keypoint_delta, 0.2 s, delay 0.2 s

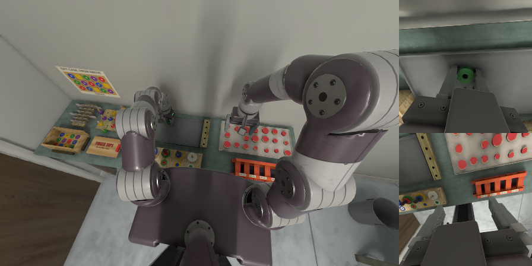R 168 553 316, 0 100 0, 99 0 -16, 94. L -210 855 554, 0 100 0, 92 0 -39, 36. Base. Camera 872, 0 88 48, 100 0 0

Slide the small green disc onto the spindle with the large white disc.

R500500500500500500500500500 L501487497491500504510501497 B500500500
